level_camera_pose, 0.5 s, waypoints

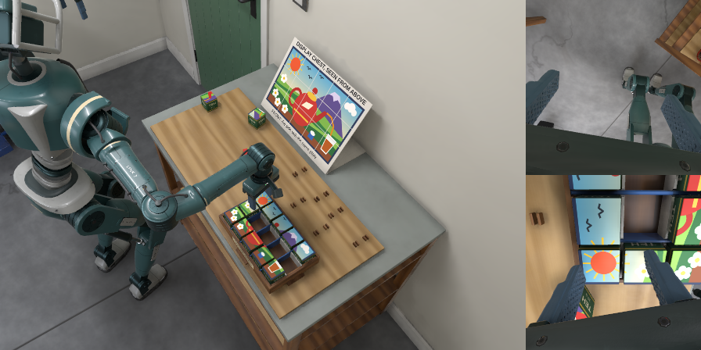R -6 1105 713, 0 100 -1, -69 0 -73, 64. L -708 907 1423, 0 100 0, 81 0 -59, 110. Base. Camera 2011, 0 81 59, 100 0 0
R498776428500600499431500427064 L323727606500600500581500441110 B500500500

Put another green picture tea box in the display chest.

R497780460500600500444500417064
